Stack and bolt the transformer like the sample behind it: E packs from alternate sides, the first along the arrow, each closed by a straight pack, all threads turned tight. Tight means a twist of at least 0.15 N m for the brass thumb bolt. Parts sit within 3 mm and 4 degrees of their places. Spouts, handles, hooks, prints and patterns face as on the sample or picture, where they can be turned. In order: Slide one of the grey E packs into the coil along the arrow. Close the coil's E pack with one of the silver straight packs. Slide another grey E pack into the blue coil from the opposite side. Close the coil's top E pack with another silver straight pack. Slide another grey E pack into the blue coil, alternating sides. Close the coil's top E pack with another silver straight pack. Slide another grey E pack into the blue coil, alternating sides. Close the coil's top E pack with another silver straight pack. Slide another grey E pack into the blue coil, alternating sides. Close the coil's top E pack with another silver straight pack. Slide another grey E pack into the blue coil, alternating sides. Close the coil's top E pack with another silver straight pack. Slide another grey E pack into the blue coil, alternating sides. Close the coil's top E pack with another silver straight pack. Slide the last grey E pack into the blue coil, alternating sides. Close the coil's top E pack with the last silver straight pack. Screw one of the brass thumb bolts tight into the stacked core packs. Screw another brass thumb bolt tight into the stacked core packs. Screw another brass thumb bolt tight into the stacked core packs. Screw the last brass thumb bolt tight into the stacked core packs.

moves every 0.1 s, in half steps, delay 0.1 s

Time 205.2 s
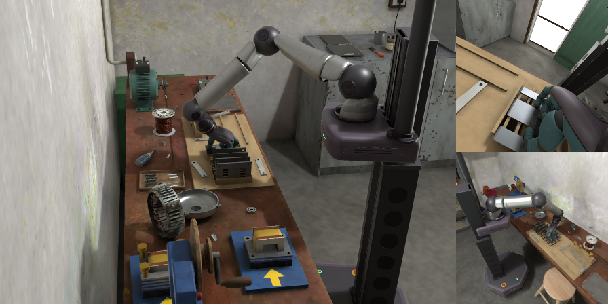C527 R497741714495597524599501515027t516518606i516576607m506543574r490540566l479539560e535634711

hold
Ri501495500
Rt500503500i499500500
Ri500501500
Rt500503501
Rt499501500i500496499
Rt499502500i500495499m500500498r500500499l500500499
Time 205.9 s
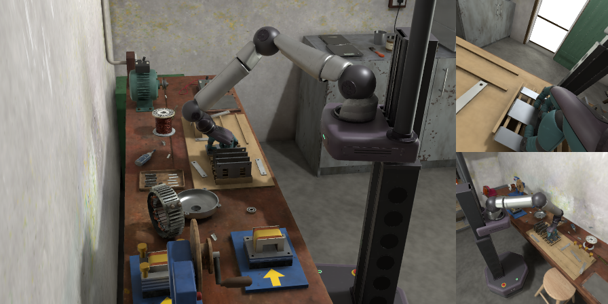C527 R497741714496597525599500515022t517522606i517573607m506543574r490540566l479539560e535634711

Ri501494499r500500498l500500498
Rt500503500m500500497
R502504499r500501498
R502502499l500501499
R502498499t499504500i500495499
R502494499t500505499i501494498m500500499r500500499l500500499
R502488499
Rt500507498i501492497m500500498r500500498l501500499
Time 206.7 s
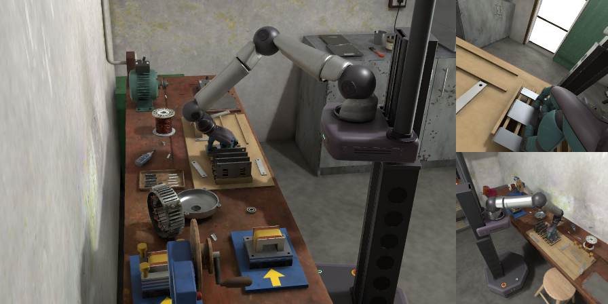C527 R497741714496597524599500515021t517522607i517572608m506543570r490541563l478540557e535634711

Rt500508498l501501498
Ri501491497m500500498r500501498
Rt500509497
Rt501510497i502490497
R502494499t501511497i502489496
R502488499t501512496i502488495m500501499r500500499
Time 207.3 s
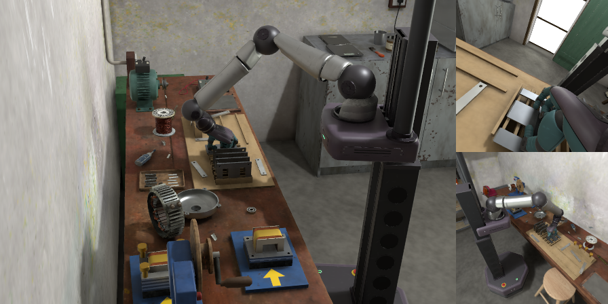C527 R497740714497597524599499515021t517522607i517571608m506543568r490541560l479541555e535633711

R502478499t501513496l500500499
R502454499t501513495i502487494e514474507
R502428499
R502406499t501515495i503486494m500500499r500501499
R504396498500502500500
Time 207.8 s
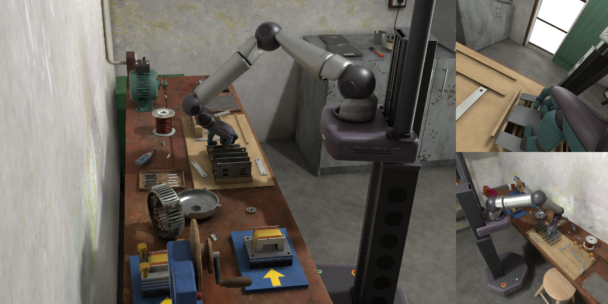C527 R497734714497597524599500515021t517522607i517571608m506544567r490541560l479541554e537629712

R503394488500508500500t500516494i502485493l500500499
R505402473500516500500e521448493
R512432444500532500500t501517493i502483492m501500499r499500499
R520464418500544500500
R522488400500554500500t501519493i503482492m500500498r500500499l500501499
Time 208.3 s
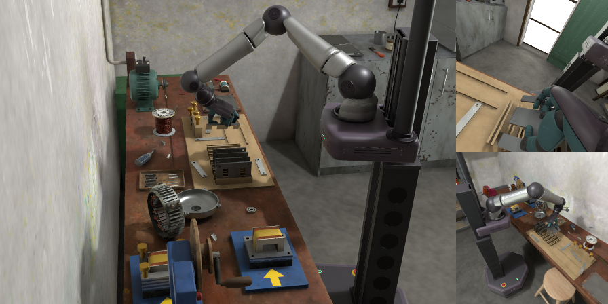C527 R498713710499597525600500506021t517522607i517571608m506544566r490542559l478541553e542616711

R522496395500560500500
R521498398500562500500t501520492i504481491r500501499
R521498402500564500500e499506503
R521498407498564501500t502521491i504480490m500500499r500501499
R521498411498564501500
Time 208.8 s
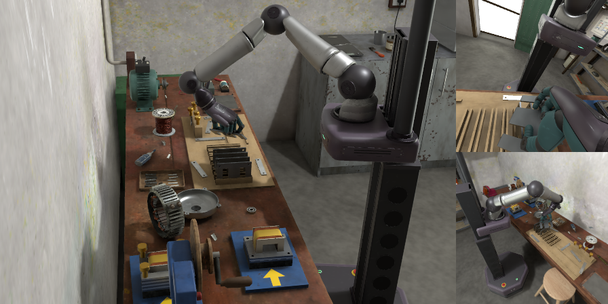C527 R503711688509597523593500462021t517522607i518571609m506544564r490543557l478542552e541615708

R520498414498564501500
R518498415498564501500
R517498417498564501500
R519498421500566500500
R520498423500566500500
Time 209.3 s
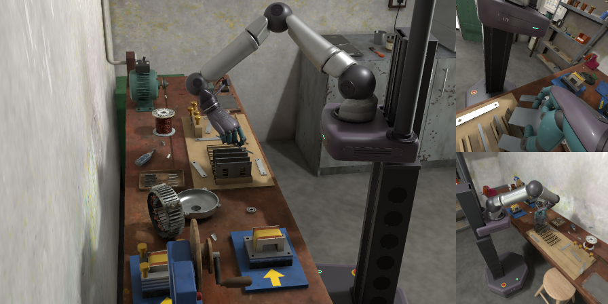C527 R508711668519597516564500423021t517522607i518571609m506545563r490543557l478542552e544613710

R520498423498564501500
R518498424498564501500
R518498424498564501500
R518498424500566500500
R518498424501566502500
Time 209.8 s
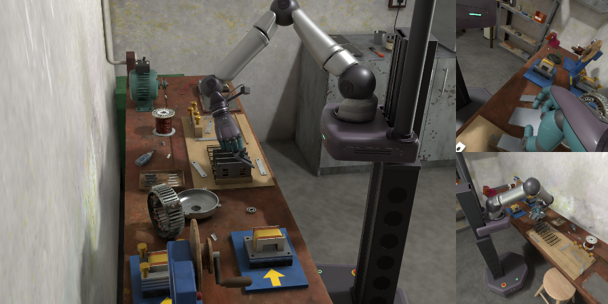C527 R512711651525597505520500402021t517522607i518571609m506545563r490543557l478542552e549608712

R520498423501564502500
R519498421499564503500
R521498420499564503500
R521498420499564503500
R522498419500564500500
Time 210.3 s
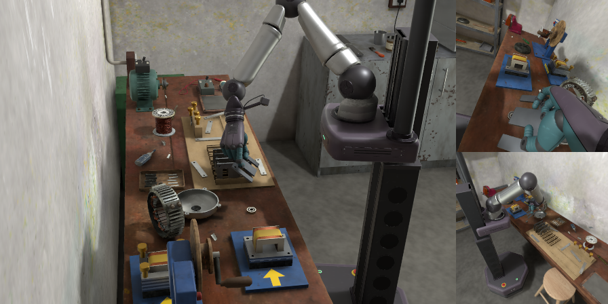C527 R516711633524597493471501404021t517522607i518571609m506544563r490543557l478542552e553600709

R522498417500564500500
R523498415500564500500
R523498412501564502500
R524496410501564502500
R525496405501564502500
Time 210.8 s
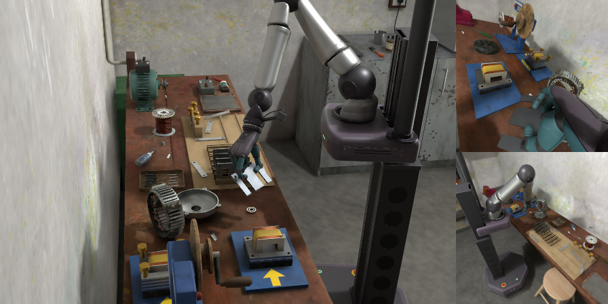C527 R521711614518597483429501430021t517522607i518571609m506544563r490543557l478542552e549593695

R526496402501562502500t503522491m500501499r500500499l500500499e450494371
R527500400501560502500e446508364
R527514406500556500500e441532366
R524530418500548500500e441554375
R518554448501532502500e439572405
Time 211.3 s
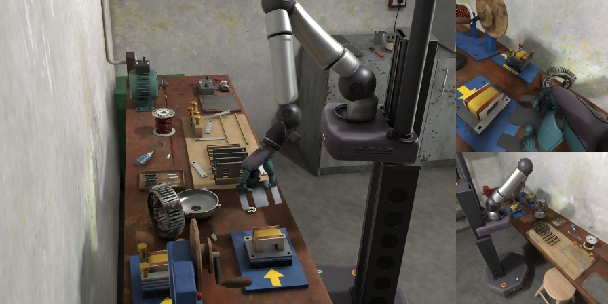C527 R526712591508597477404501471021t518522608i518571609m506545562r490543556l478542551e537593667

R509568476
R503562497
R501542502
R501520502
hold
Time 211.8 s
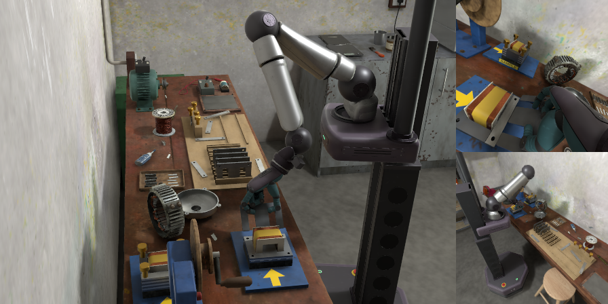C527 R528725584504597476401500485021t519522608i518571609m506545562r490543556l478542551e526608653

hold
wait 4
R502494504
hold
hold
hold
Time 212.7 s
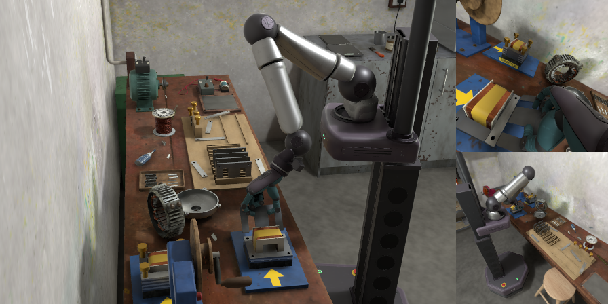C527 R528726585504597476401500484021t519522608i518571609m506545562r490543556l478542551e526609653

R505496487
R509494476500498500500
R507500477
R505506491
R500518504
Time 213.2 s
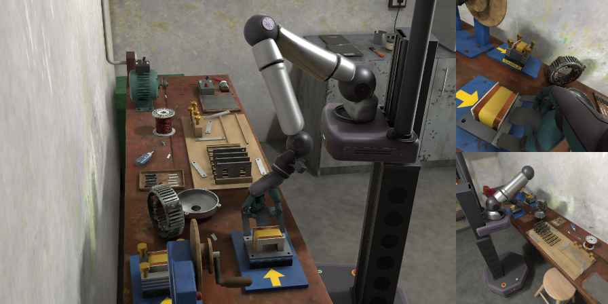C527 R528726581504597477401501483021t519522608i518571609m506545562r490543556l478542551e526609650

R500524513
R500530515
R501530513t500521491i502479489
R503534505t499507499i500494500
R503528497t498488506i498503508m500498512r500497510l501498509
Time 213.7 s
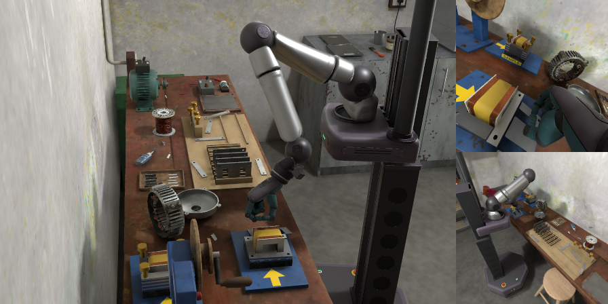C527 R528732583504597476401500483000t519540601i520554600m506545562r490543556l478542551e523614650

R502518495t498491505i499502507
Rt499497503i499500504
R503500501t500502501i501496501
Rt500504500
R501498502t500504500
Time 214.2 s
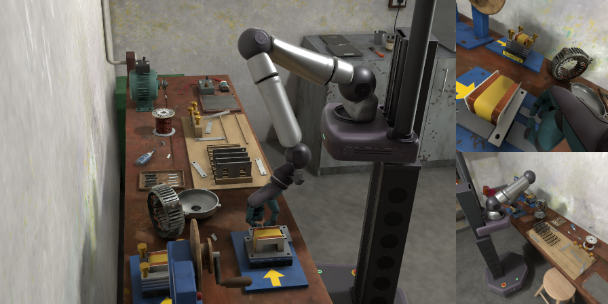C527 R528736582504597477401501483000t518535606i519553608m506543574r490540566l479539560e521618648

R503498501t500502500i499504500
R511498504
R524500504500508500500
R540500506503530501500
R551500505507552501500
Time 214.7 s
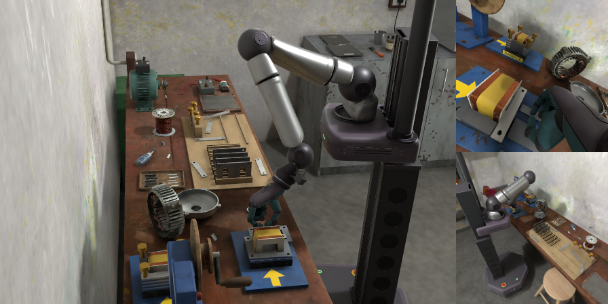C527 R530736583504597476401501486000t517538606i519556608m506544574r490540566l479540560e521619647

R556500507512568501500
R553500506513576500500e506552412
R550500508513578500500e506556422
R547500507514578498500
R545500506514578496500
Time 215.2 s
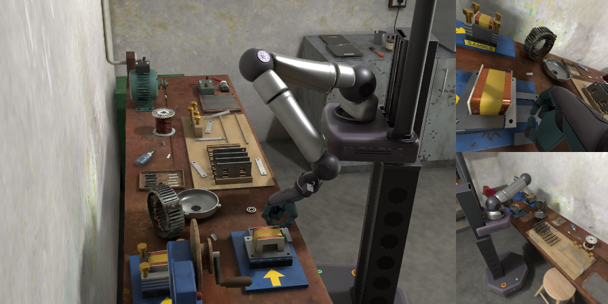C527 R541736584493599485408499538000t517538606i519556608m506544574r490540566l479540560e522628630

R543502502513580494500
R540502497510580493500
R537504490509578491500
R529506476509578491500e503552477
R518508463508574490500e509536472
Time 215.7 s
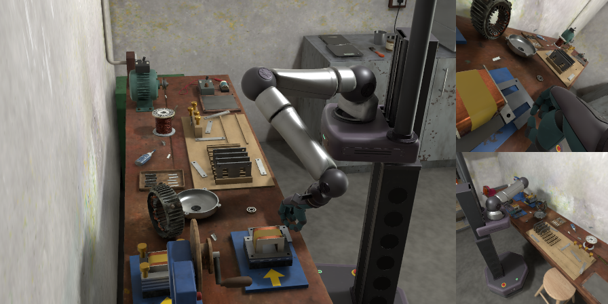C527 R550737584493600499447497584000t517538606i519556608m506544574r490540566l479540560e524638620

R509510452507566490500e516518464
R500510452503550492500e513514472
R493506466500530496500
R486504484
R484502494
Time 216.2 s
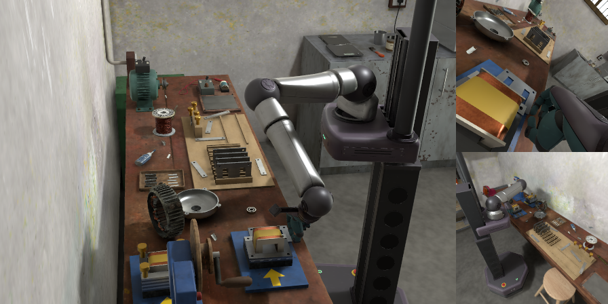C527 R550739575499600505484495599000t517538606i519556608m506544574r490540566l479540560e526644614

R486500498
R488500499
R491498500
hold
R503494503
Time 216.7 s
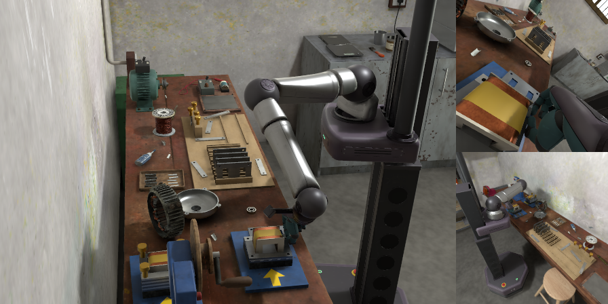C527 R547739574500600504485496599000t517538606i519556608m506544574r490540566l479540560e526645615

R515486504
R522472505
R520448504
R511430504e506444504
R503424501e512430501
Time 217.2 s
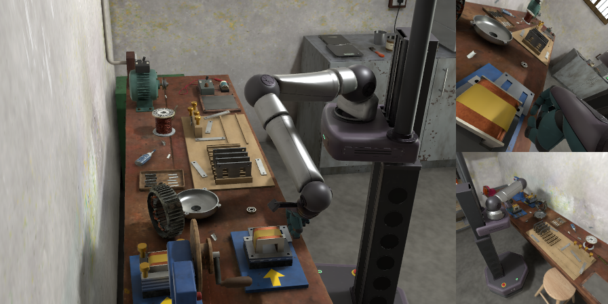C527 R550733575499600504485496599000t517538606i519556608m506544574r490540566l479540560e526642615

R503432501e512440501
R503458501e507466501
hold
hold
R501498502
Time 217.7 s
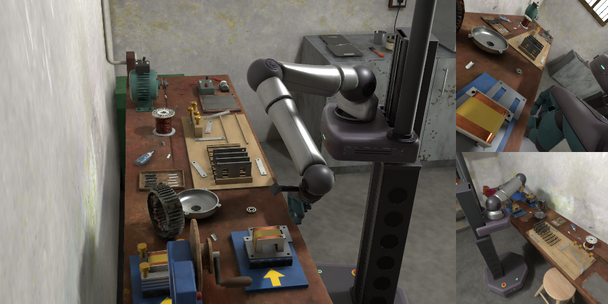C527 R550723575500600504485496599000t517538606i519556608m506544574r490540566l479540560e528631616

hold
R501494502
R503486501e505486497
R503476501500488500500e517462490
R502468495501458502500e526448484
R499468489501430502500e527450483
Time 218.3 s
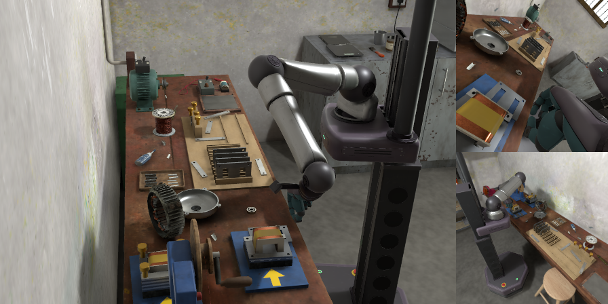C527 R550720574499600504480496598000t517538606i519556608m506544574r490540566l479540560e528628616

R499474483498414501500
R497482479498410501500
R496490478495408504500
R497494479494408505500
R498498481493410508500
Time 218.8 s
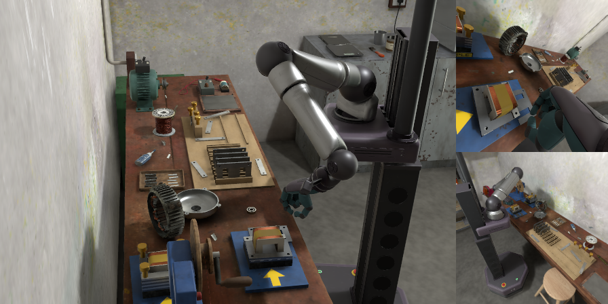C527 R549716570496600501424496565000t517538606i519556608m506544574r490540566l479540560e533618614

R499498483491410509500
R498498481490412511500
R498498481489412514500e498472534
R498498481490414516500e496476535
R498498481492414517500e495478537
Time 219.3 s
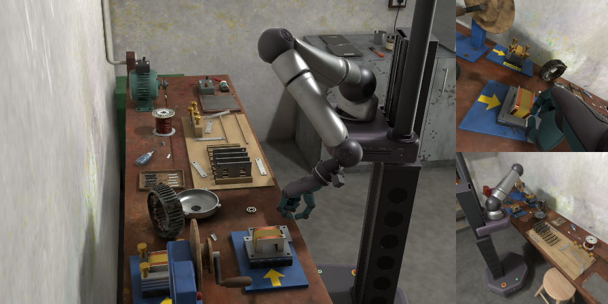C527 R548716565491599490400491502000t517538606i519556608m506544574r490540566l479540560e534610620

R497494479497414517500e495474542
R496492478499414518500
R496492478501414517500
R494494478505414515500
R494498477510414513500
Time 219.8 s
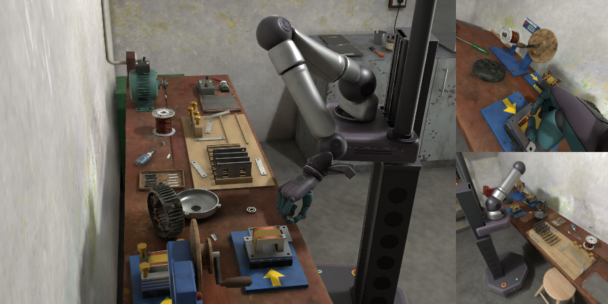C527 R547715559489598482423480440000t517538606i519556608m506544574r490540566l479540560e534604629

R492500477514412511500
R492504477515410509500
R492504477517408503500
R492502477518408501500
R490498478517408499500
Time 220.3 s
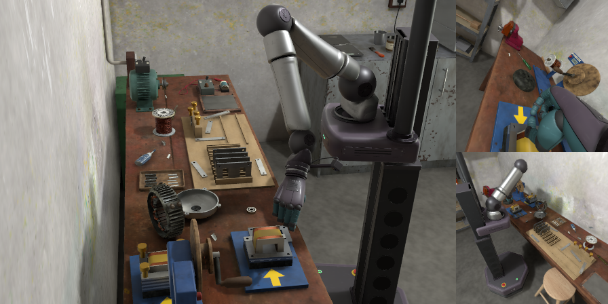C527 R546716554493599487481486403000t517538606i519556608m506544574r490540566l479540560e534599639

R490496478514408498500
R490496478514408496500e468548502
R490498478509408496500e467556482
R492500477507410497500e470564468
R494506478503410497500e473572455
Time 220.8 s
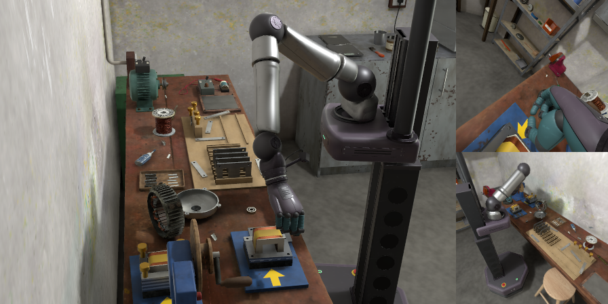C527 R544716549501600496550496414000t517538606i519556608m506543574r490540566l479540560e529605640

R496512482502410499500
R498516486502410499500
R500522491502410499500
R501526497502410499500
R501534502500412500500
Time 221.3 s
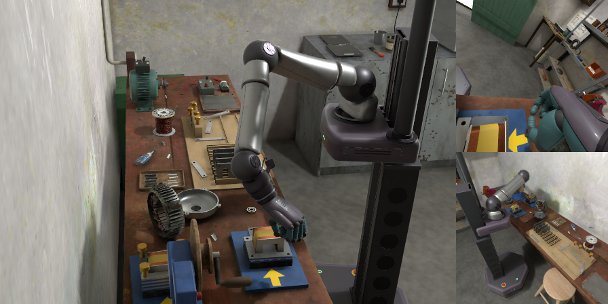C527 R543720545503600499594496466000t517538606i519556608m506543574r490540566l479540560e525621628

R502544504500422500500
R502558504502438499500
R503572505502462499500
R503574505
R503560505
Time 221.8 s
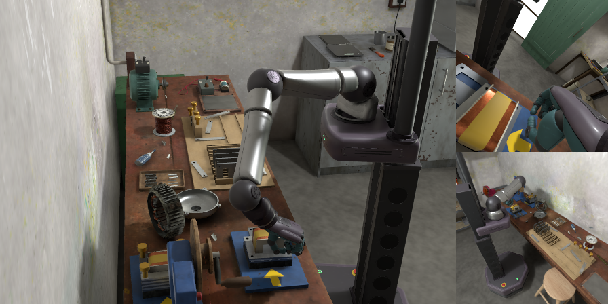C527 R543732546505600501599495515000t517538606i519556608m506543574r490540566l479540560e528637613

R501538506
R500516509
R500506513
R500500515
R501498513
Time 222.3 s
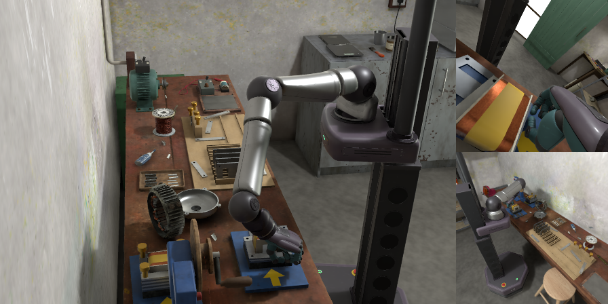C527 R543739547504600501599496515000t517538606i519556608m506543574r490540566l479540560e528642612

R501498511
R502498508
R501498506
R501496502i500500499
R502492495
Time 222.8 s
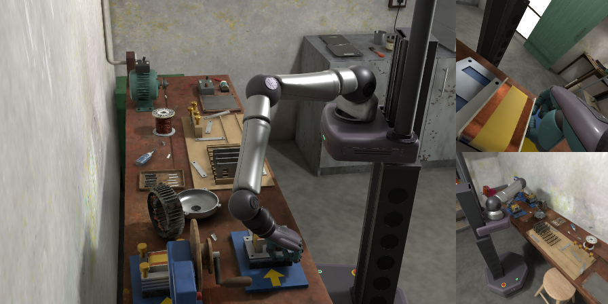C527 R543739549504600501599496515000t517538606i519556608m506544574r490540566l479540560e527641613

R502482486
R498458486
R491430489
R482406495
R479400498
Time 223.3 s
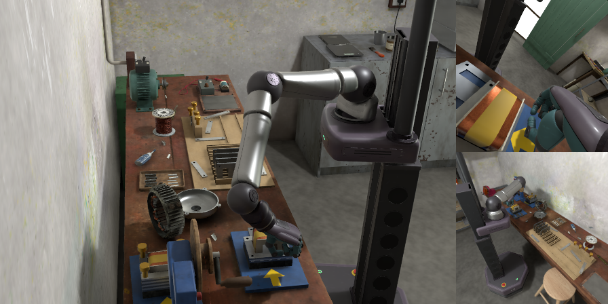C527 R541731546504600501599496515000t517538606i519556607m506544574r490540566l479540560e528638613

R482416499
R488440499
R496468500
hold
hold
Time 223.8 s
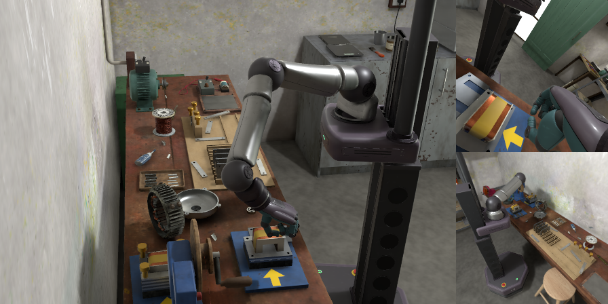C527 R538716546504600501599496515000t517538606i519556607m506544574r490540566l479540560e529629615

hold
R501498513501514502500t500491500i499509500
R501498526503530501500t499481500i497520500
R498498543503554501500t498483501
R497498552504572500500t498488501
R498498554506584499500t499495500
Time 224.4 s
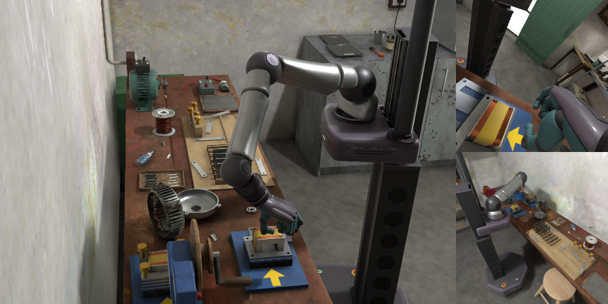C527 R538716549504600502600496499021t517522607i517573608m506543574r490540566l479540560e526626621

R499498551506588499500i500501500
R499498547505588497500
R498498547505588497500
R497498546505588497500
R498498543505588496500
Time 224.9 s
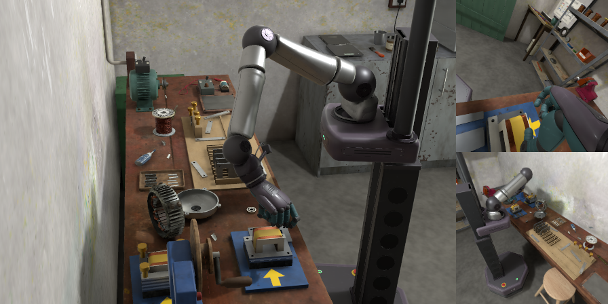C527 R537716560506600504578497437028t516517607i516576607m506543574r490540566l479540560e525613642

R498498543503588497500
R498500543502588495500
R498500543502586495500
R497500541502586495500
R498498543502586495500
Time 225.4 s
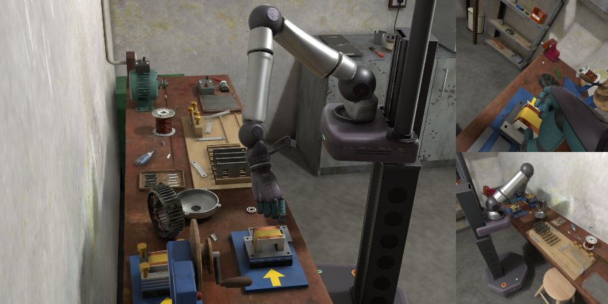C527 R536716569512599501520498402028t516517607i516576607m506543574r490540566l479540560e530602656

R498498543499588494500
R499498545499588494500
R499500545497588495500
R499504545497586495500e498502519
R499510545497586495500e487518515
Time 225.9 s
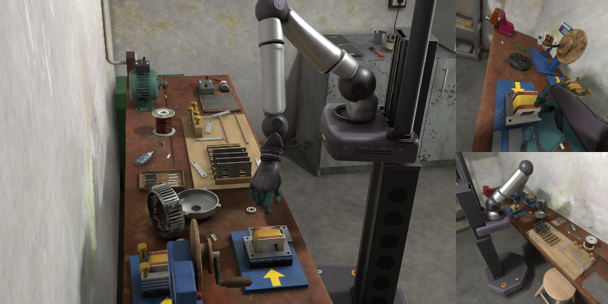C527 R536716578515598491454499411028t516517607i516576607m506543574r490540566l479540560e534596663

R498520543497586495500e472536502
R499530540497588497500e460556485
R502542528495588498500e447580461
R504556518495584498500e442598441
R504570509497560499500e446604441
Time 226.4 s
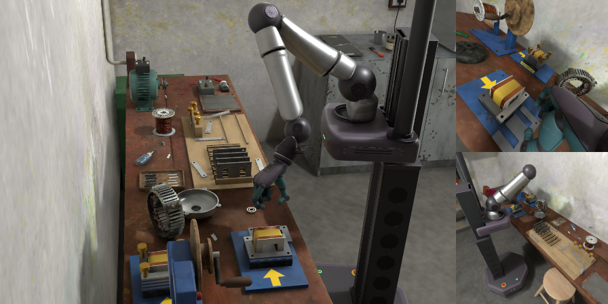C527 R535721587509597479408500460028t516517607i516576607m506543574r490540566l479540560e527605662

R502576504500534500500
R501564502
R503546501
R503524501
hold
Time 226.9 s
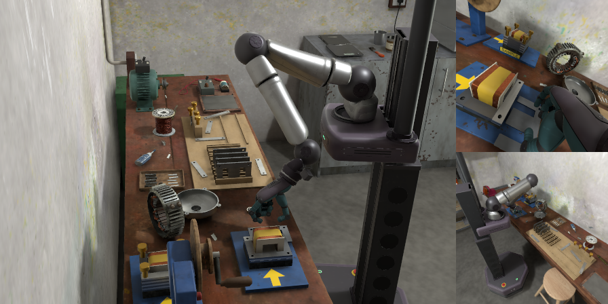C527 R535736588504597477401501487028t516517607i516576607m506543574r490540566l479540560e519624653

hold
hold
R501518502498500501500
R501534502
R501544502
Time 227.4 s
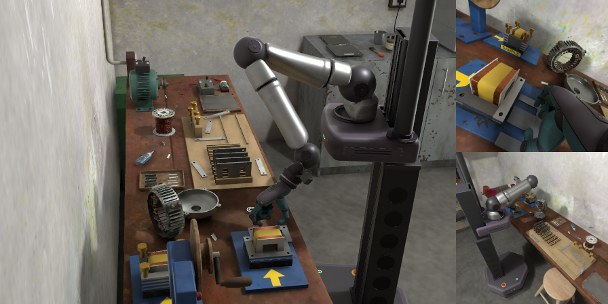C527 R535739587504597476401500487028t516517607i516576607m506543574r490540566l479540560e518626652

R500538500
R501526502
R501514502
R503508501
R503506501
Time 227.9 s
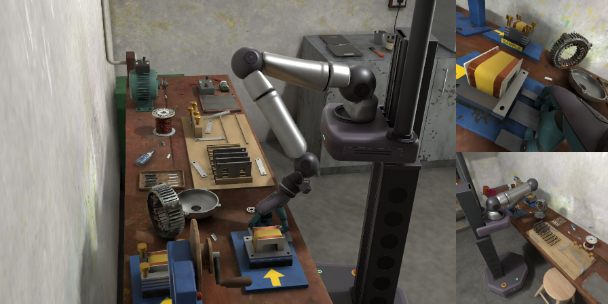C527 R534745587503597476401500487028t516517607i516576607m506543574r490540566l479540560e517633650

hold
R503506501t501500500
hold
hold
hold
